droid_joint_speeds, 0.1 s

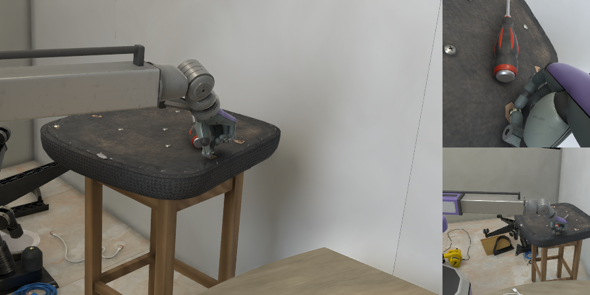R joints -52 88 309 19 -54 -44, 558 730 202, 14 -1 -99, 6 100 0, 0, tips 18 37 102, 20 57 102, 7 34 83, -8 31 75, -17 31 66. Torso joints 431. Camera 964 -713 783, -24 90 -35, 96 28 7

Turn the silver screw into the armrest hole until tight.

[-0.19, 0.00, -0.032, -1.37, 0.09, 2.94, 1.00, -0.001, -0.012, 0.007, 0.000, 0.000, 0.000, 0.000, -0.002, -0.011, 0.000, -0.003, -0.009, 0.000, 0.000, 0.000, 0.000]
